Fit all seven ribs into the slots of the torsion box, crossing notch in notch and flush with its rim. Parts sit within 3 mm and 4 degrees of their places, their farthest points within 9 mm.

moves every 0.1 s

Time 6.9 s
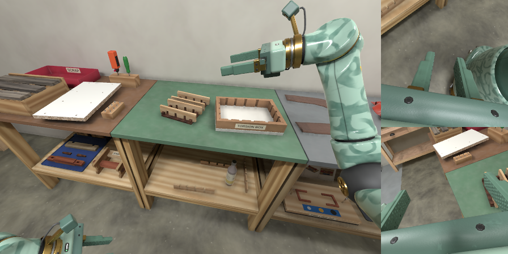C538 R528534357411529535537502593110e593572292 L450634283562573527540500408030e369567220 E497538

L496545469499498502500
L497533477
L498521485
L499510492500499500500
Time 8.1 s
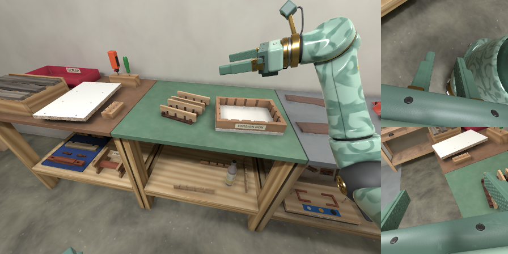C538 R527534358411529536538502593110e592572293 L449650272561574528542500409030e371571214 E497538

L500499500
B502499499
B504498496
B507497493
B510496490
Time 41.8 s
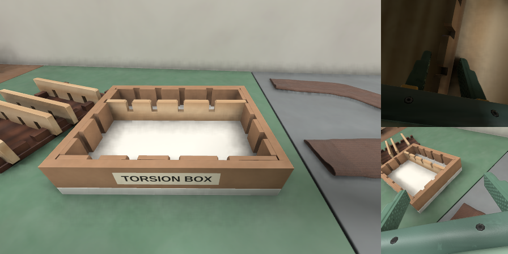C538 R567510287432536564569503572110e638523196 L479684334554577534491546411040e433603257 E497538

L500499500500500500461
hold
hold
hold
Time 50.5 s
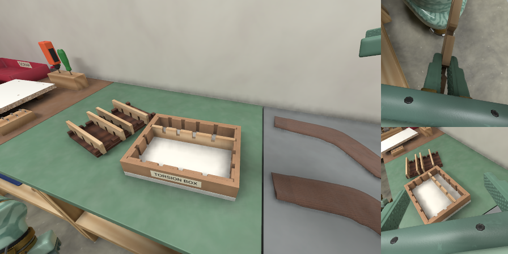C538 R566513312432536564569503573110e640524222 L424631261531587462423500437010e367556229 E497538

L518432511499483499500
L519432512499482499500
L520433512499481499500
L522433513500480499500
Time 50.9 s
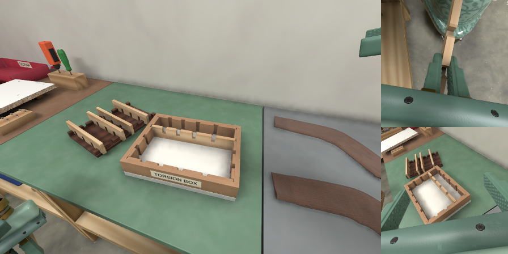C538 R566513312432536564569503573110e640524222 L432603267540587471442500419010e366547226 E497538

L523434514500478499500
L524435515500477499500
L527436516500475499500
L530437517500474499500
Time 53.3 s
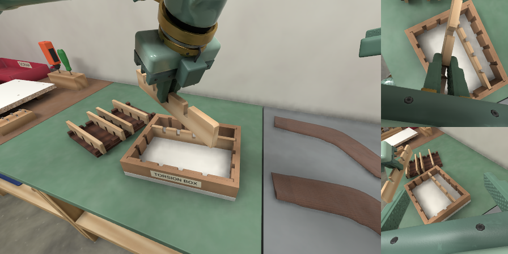C538 R566513312432536564569503572110e640524222 L493541321468587539577500564010e438499283 E497538

L512524522500466499500e545508506
L512530521500467499500e542516507
L510534518501472499500e536522509
L509537514501478499500
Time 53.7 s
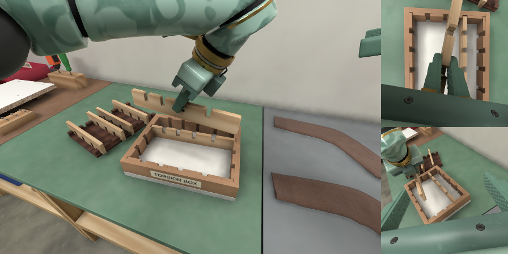C538 R566513312432536564569503572110e640524222 L497553329455586522542499591010e456504285 E497538

L506538510500484499500
L504536507499489499500
L503533504500493499500
L502530502500496500500
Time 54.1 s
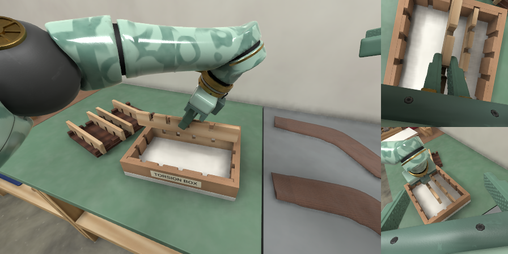C538 R566513312432536564569503572110e640524222 L499568332452587514527499596010e462515289 E497538

L501525501500498500500
L500519500
L499510499
hold
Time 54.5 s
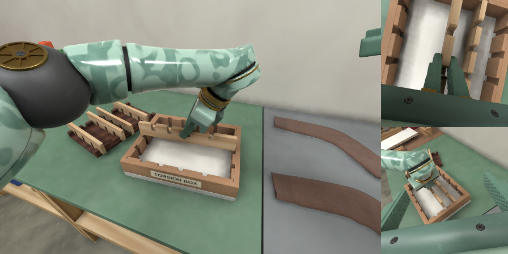C538 R566513312432536564569503573110e640524222 L499575332452587513526499597010e462520291 E497538

hold
hold
L502502501499500500500
L504504502
L503505501
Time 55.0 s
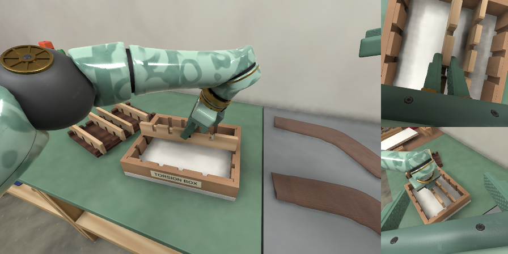C538 R566513312432536564569503573110e640524222 L500576333452587512526501596010e463521291 E497538

L501505500500501500500
L500506500
L500508500
L500511499
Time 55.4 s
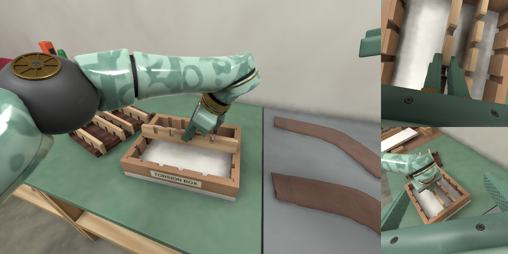C538 R566513312432536564569503573110e640524222 L500579333452587513527501596010e464523291 E497538

L500514500500500500500
L500522500
L500528500
L500527500
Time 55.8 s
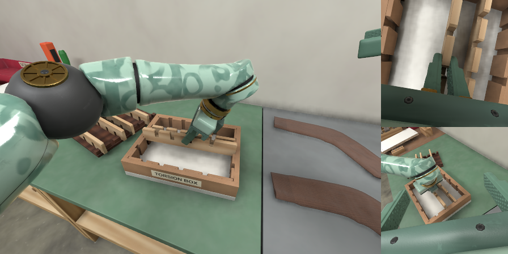C538 R566513312432536564569503573110e641524223 L501583334452587513526499596010e464526293 E497538

L499522500
L499519500
L500520500
L500520500
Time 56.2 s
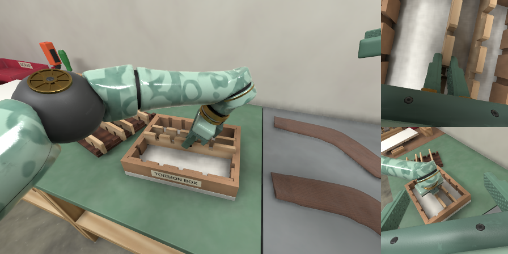C538 R566513312432536564569503573110e641524223 L501586333453587513526500596010e463528293 E497538

L500519500
hold
hold
hold
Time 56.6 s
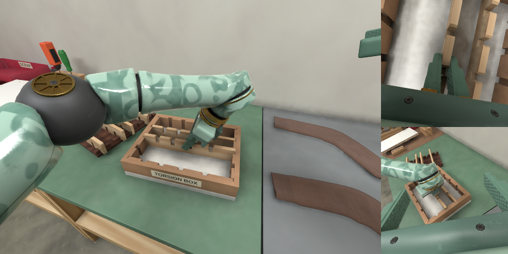C538 R566513312432536564569503573110e641524223 L501587333453587513526500596010e463529293 E497538

L500507500499500501520
L500501500
L499494501
L499492498
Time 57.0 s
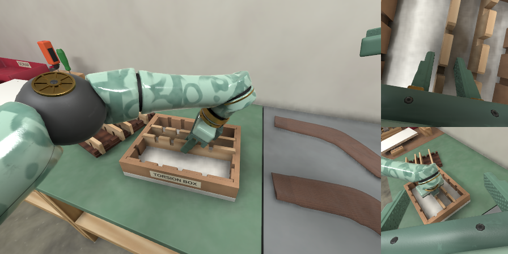C538 R566513311432536563569503573110e640524222 L500587332452587512526501596030e463528292 E497538

L500489499
L501483500
L505478498
L509477496
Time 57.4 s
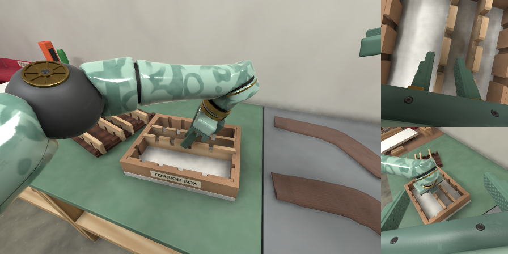C538 R566513312432536564569503573110e640524222 L501581332452587512526501596030e464524291 E497538

L513485495
L515495495500500500470
L510501497
L504502499
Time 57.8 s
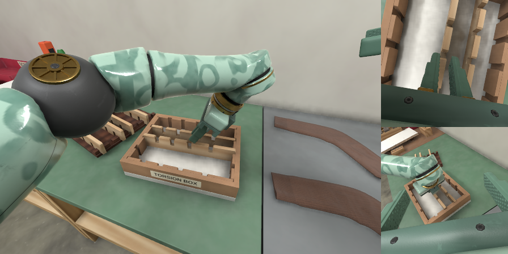C538 R566513312432536564569503573110e640524222 L506577331452587512526501596015e470522289 E497538

L500505500
L499509500
L499510499
L500509499
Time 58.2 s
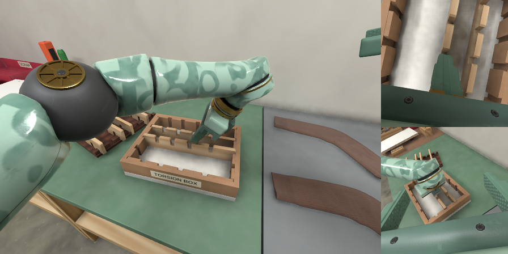C538 R566513312432536564569503573110e640524222 L506581331452587512526501596000e470524290 E497538

L500508500
L500510500
L500513500
L500516500
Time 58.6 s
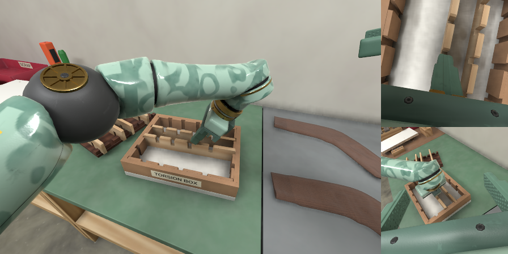C538 R566513312432536564569503573110e641524223 L507581332451586513526500597000e470525290 E497538

hold
hold
L499507500
L499502500
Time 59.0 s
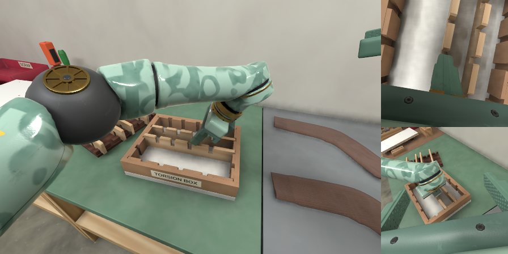C538 R566513312432536564569503573110e641524223 L507582331451586513526500596000e470525290 E497538

L500501500
hold
hold
hold
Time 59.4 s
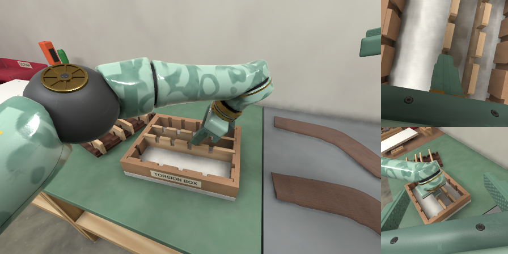C538 R566513312432536564569503573110e640524222 L507582331452587512526501596000e470525290 E497538

L499494500
L496488501
L486489503
L477495505
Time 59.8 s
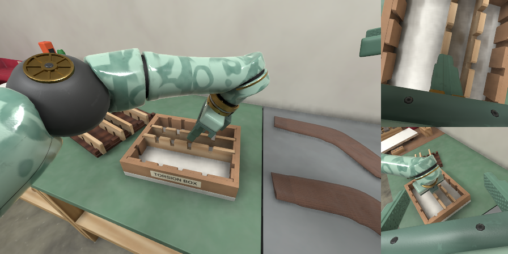C538 R566513312432536564569503573110e640524222 L503578332452587512526501596000e467522290 E497538

L477499506
L482500505
L491500502
L497501500
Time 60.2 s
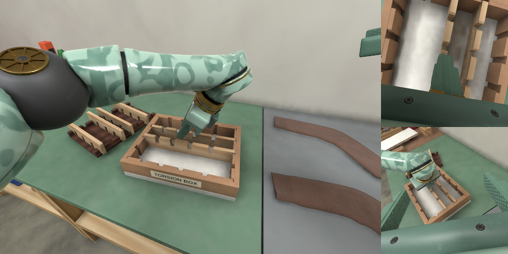C538 R566513312432536564569503573110e640524222 L497578334452587513527501596000e460521292 E497538

L499505499
L500509500e498511503
L500510500e499511503
L500509500
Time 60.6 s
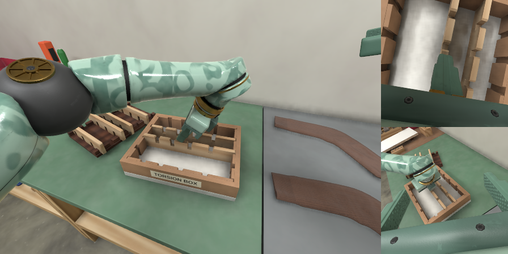C538 R566513311432536564569503573110e640524222 L497582334452587512526501596000e460525292 E497538

L500507499
L500510499
L500513499
L499516499
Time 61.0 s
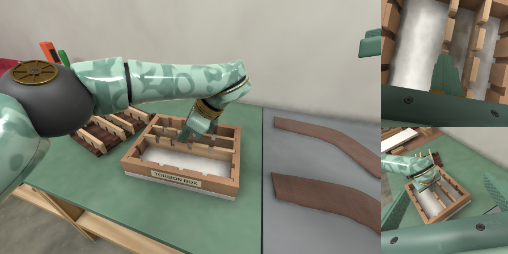C538 R566513312432536564569503573110e641524223 L497582335451586514526499597000e460525293 E497538

hold
L500512499
L500505499
L500499499
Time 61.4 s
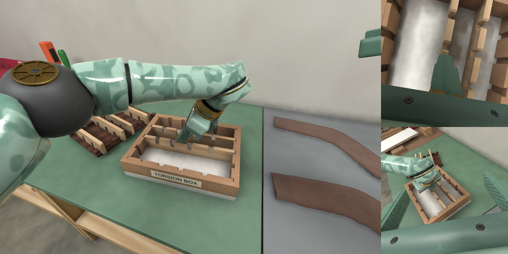C538 R566513312432536564569503573110e641524223 L497583334451586513526500597000e460525293 E497538

L500498499
hold
L500498499
hold
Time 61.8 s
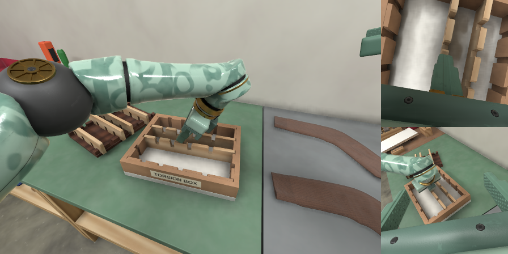C538 R566513311432536564569503573110e640524222 L497582334452587512526501596000e460525293 E497538

L500499500
L502494499
L506489498
L515492495
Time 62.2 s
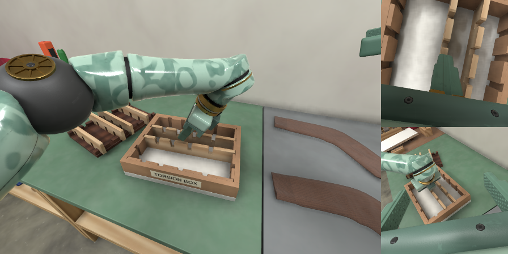C538 R566513312432536564569503573110e640524222 L498580333452587512526501596000e461523292 E497538

L523497493
L528500492
L527500492
L522500493
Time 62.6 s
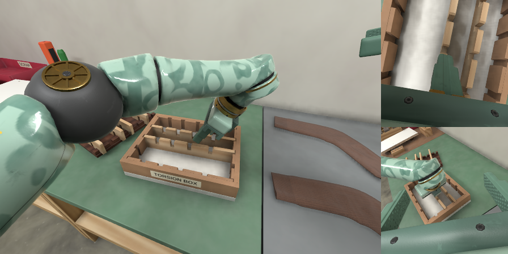C538 R566513312432536564569503573110e640524222 L509579330452587512526501596000e472524289 E497538

L516499495
L509500498
L503501499
L500505500
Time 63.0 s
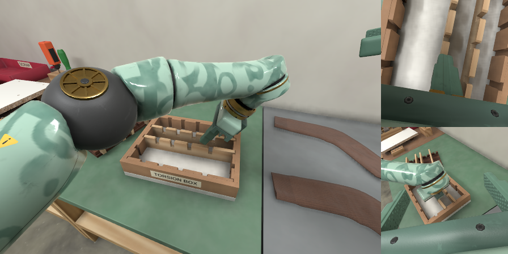C538 R566513312432536564569503573110e640524222 L513579329452587512526501596000e477525287 E497538

L499509500
L499510500
L499508500
L500506500
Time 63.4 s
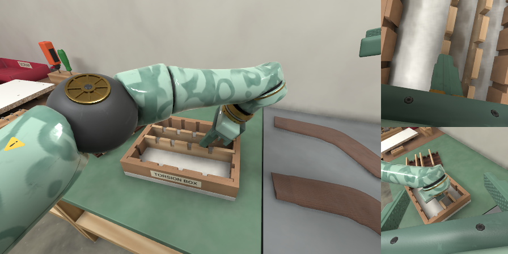C538 R566513312432536564569503573110e640524223 L513582330452587513526501596000e476527288 E497538

L500509500
L500512500
L500515500
hold
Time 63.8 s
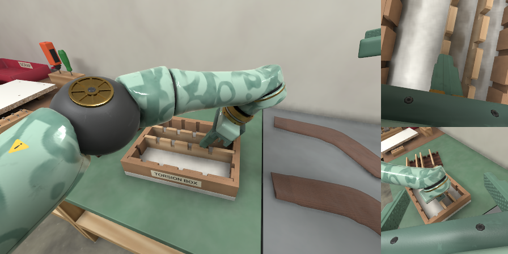C538 R566513312432536564569503573110e641524223 L513583330451586513526500597000e477528288 E497538

L499512500
L499505500
L499498500
L500496499
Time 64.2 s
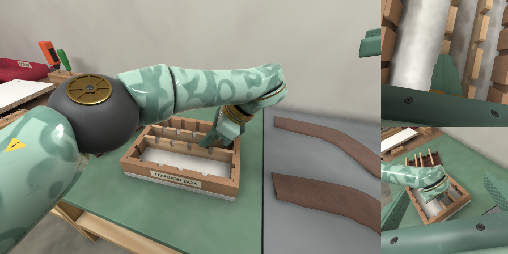C538 R566513312432536563569503573110e640524222 L513582329451586512526501596000e477527287 E497538

hold
hold
hold
L499498500500500500530
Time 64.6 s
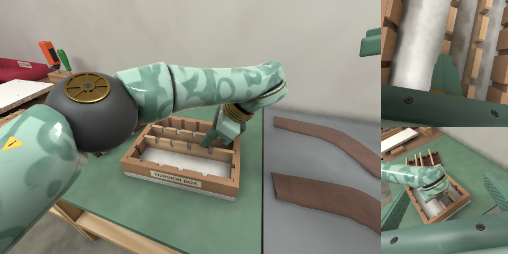C538 R566513311432536564569503573110e640524222 L513582329452587512526501596000e476526287 E497538

L499494500
L500487499
L499480499
L493471497500501499500
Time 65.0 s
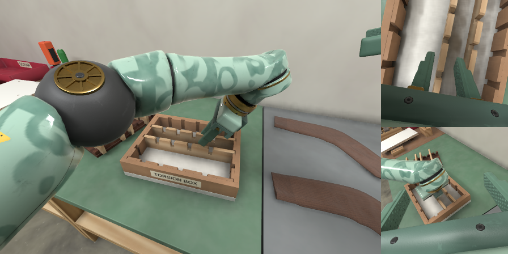C538 R566513312432536564569503573110e640524222 L512576329452587513527501596030e476523286 E497538

L484467493499502498500
L469475486498504496500
L454488481498505494500
L444497478498505494500e418498512
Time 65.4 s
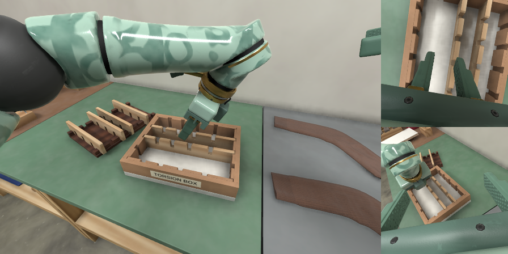C538 R566513312431536563569503573110e640524222 L498567324459590514533500595030e457514290 E497538

L441501476497506494500e419504505
L441504475496506494500
L440505474496506493500
L439508475496507494500
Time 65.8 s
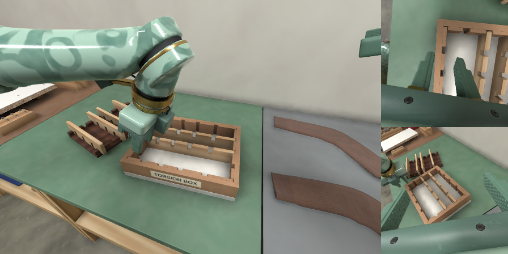C538 R566513312431536563569503573110e640524222 L473568314469594514541500591030e424516289 E497538

L439510476497508494500
L440513475497509495500
L440515475496509496500
L440518476496510496500
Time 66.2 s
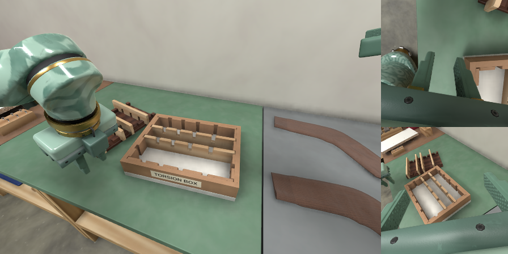C538 R566513312431536563569503573110e641524222 L451573305477596514551499586030e394523276 E497538

L441521477497510497500
L441524478497511497500
L443526479497512498500
L445530480498513499500
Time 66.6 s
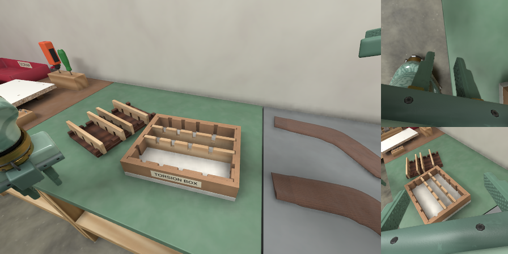C538 R566513312431536563569503573110e641524222 L426582296484598514564499576030e373533251 E497538

L447536482499514500500
L452542486500516500500
L457548489501517501500
L463553492502518502500
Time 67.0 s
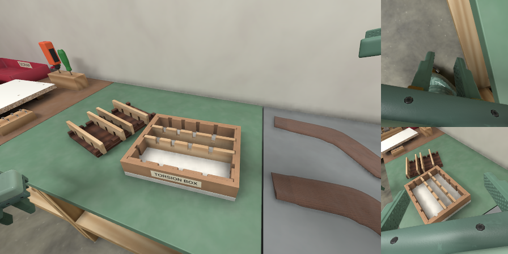C538 R566513312431536563569503573110e641524223 L404602289488598517582500557030e366542226 E497538

L467557495502519502500
L472560498503520502500
L476562500504521502500
L479563501505521502500
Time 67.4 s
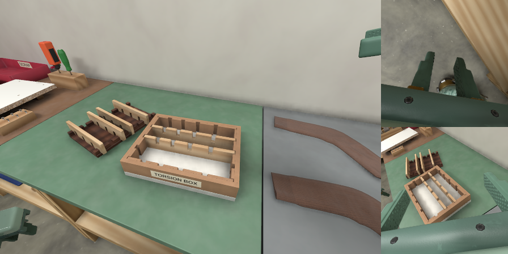C538 R566513312432536563569503573110e641524222 L394624288492597523594500534030e365545217 E497538

L482563503506521502500
L485564504506520501500
L488563505506520501500
L491557505505519501500
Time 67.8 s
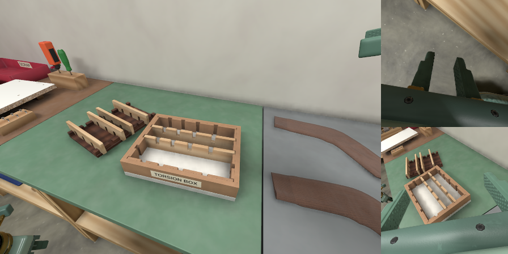C538 R566513312432536564569503573110e641524222 L387651289498595532600500505030e366549225 E497538

L494549505505516500500
L496538504504512500500
L498526503503508500500
L500513502501504500500
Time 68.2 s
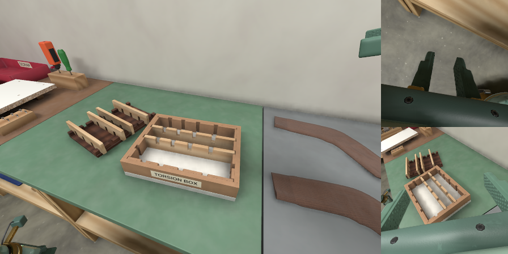C538 R566513312432536564569503573110e641524222 L385669290505593537599500486030e368556233 E497538

hold
L500500501
hold
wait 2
B498496498
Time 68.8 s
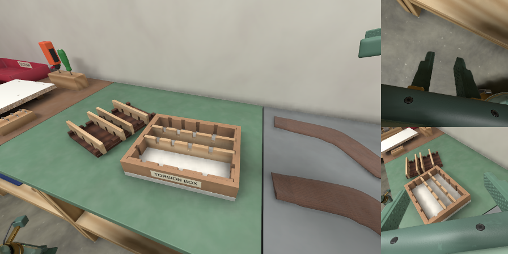C538 R566513312432536564569503573110e641524222 L385669291505593536599500486030e368557234 E497538

B494488496
B490480493
L502498499 B486472489
B483465486
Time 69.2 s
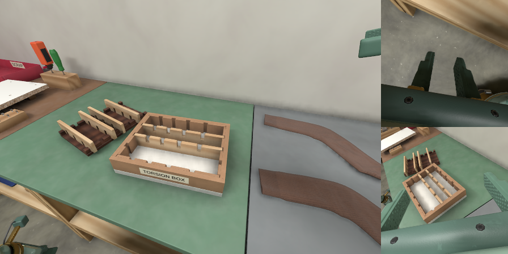C538 R566513312432536564569503573110e643524221 L385669291505593536599500486030e371557234 E497538

B480460485
B478456484
B476453482
B476452482
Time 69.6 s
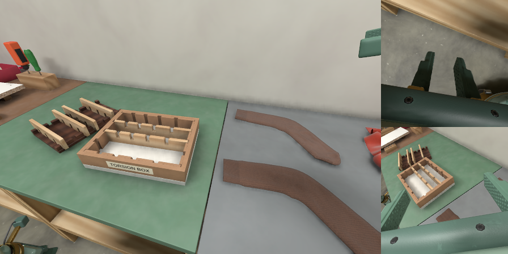C538 R566513312432536564569503573110e641524222 L385669291505593536599500486030e369557234 E497538

B476453482
B477455483
B479458484
B481463486
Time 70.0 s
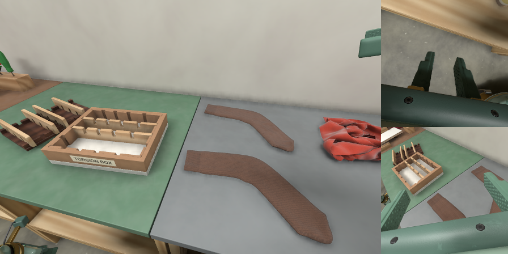C538 R566513312432536564569503573110e640524223 L385669291505593536599500486030e368557234 E497538

B484470488
B489477491
B493485494
B497493498
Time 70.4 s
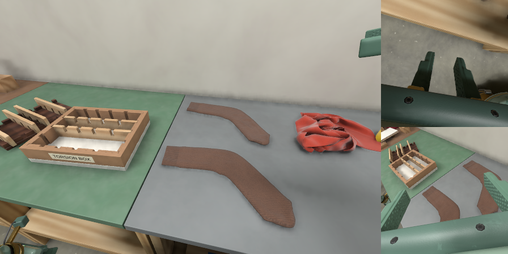C538 R566513312431536564569503573110e641524222 L385669291505593536599500486030e369557234 E497538

hold
hold
hold
hold
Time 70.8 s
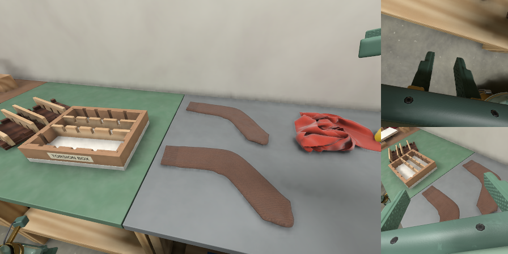C538 R566513312432536563569503573110e641524222 L385669291505593536599500486030e369557234 E497538

hold
hold
hold
R500503500 L500503499e500506498
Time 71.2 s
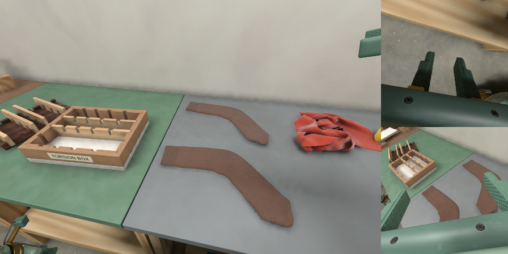C538 R566513312432536564569503573110e641524222 L385669291505593536599500486030e368557234 E497538

R500509501e500510503 L501509499e499513495
R500516502499500500500e500519505 L500516498499500500500e498520494
R500522502e500525505 L500522499e498525495
R500526501e500527503 L500526500e499528497
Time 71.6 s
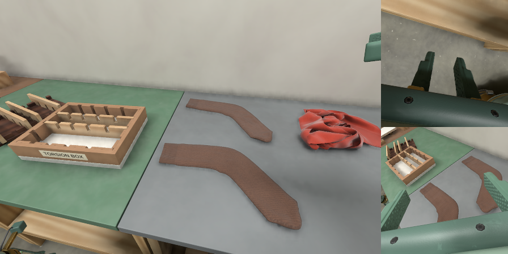C538 R566514309432536563569504572110e641524220 L385670286505593535599500485030e368558228 E497538

R500528500e500525499 L500528499e500529499
R500523500e499520499 L500523499500500500500e499524500
R500520500e498518499 L500520500e498520501
R500520500e498519499 L500520500e498520502
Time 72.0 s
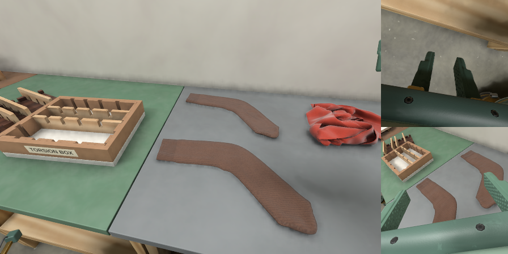C538 R566515304432536563569503572110e641524214 L385671281505593535599500485030e368559223 E497538

R500521499e498520499 L501521499e498521502
R500521499e498519498 L500521500e499520502
R500518499e498517499 L499518500e499517502
R500516499e498516499 L500516500e498516502
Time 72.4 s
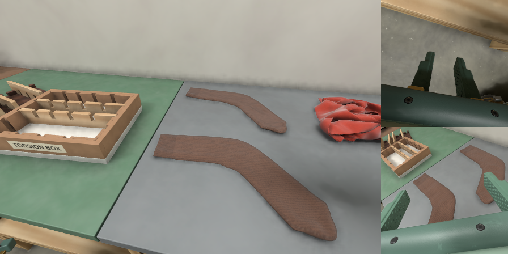C538 R566515299432536563569503572110e640523209 L385671276505593535599500485030e368559219 E497538

R500517499e497517499 L500517499e498516502
R500519499e497519498 L500520500e499518503
R500518499e497519498 L500519500e499518503
R500517498e497519499 L500517500e498516503
